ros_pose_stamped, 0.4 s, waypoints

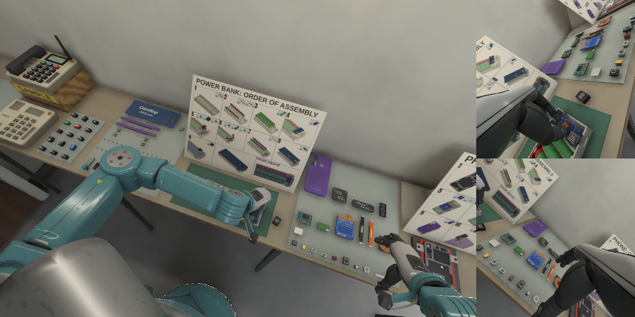R 400 -430 1007, 0 0 -100, 100 0 0, 96, tips 15 -12 123, 21 106 124, 4 106 125. L 470 -102 895, 0 0 -100, -89 45 -1, 3, tips 15 -33 124, 16 -59 125, 6 -44 73. Base. Camera 202 -95 1620, 50 13 -86, 33 -94 5
right_pose: {position: {x: 0.3995, y: -0.4298, z: 1.0066}, orientation: {x: 0.707, y: 0.707, z: 0.000, w: 0.001}}
right_gripper: {position: 0.0960}
right_thumb: {thumb_x: 0.0150, thumb_y: -0.0120, thumb_z: 0.1231}
right_index: {index_x: 0.0212, index_y: 0.1056, index_z: 0.1242}
right_middle: {middle_x: 0.0041, middle_y: 0.1063, middle_z: 0.1253}
left_pose: {position: {x: 0.4700, y: -0.1017, z: 0.8953}, orientation: {x: -0.524, y: 0.852, z: -0.003, w: 0.001}}
left_gripper: {position: 0.0034}
left_thumb: {thumb_x: 0.0153, thumb_y: -0.0330, thumb_z: 0.1237}
left_index: {index_x: 0.0158, index_y: -0.0589, index_z: 0.1245}
left_middle: {middle_x: 0.0062, middle_y: -0.0438, middle_z: 0.0734}
base: {forward: 0.0000, left: 0.0000, turn_left: 0.000}

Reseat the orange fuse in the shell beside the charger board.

left_pose: {position: {x: 0.4700, y: -0.1011, z: 0.8870}, orientation: {x: -0.556, y: 0.831, z: -0.004, w: 0.002}}
left_gripper: {position: 0.0027}
left_thumb: {thumb_x: 0.0153, thumb_y: -0.0329, thumb_z: 0.1239}
left_index: {index_x: 0.0158, index_y: -0.0606, index_z: 0.1250}
left_middle: {middle_x: 0.0062, middle_y: -0.0438, middle_z: 0.0742}
base: {forward: 0.0001, left: -0.0001, turn_left: 0.000}
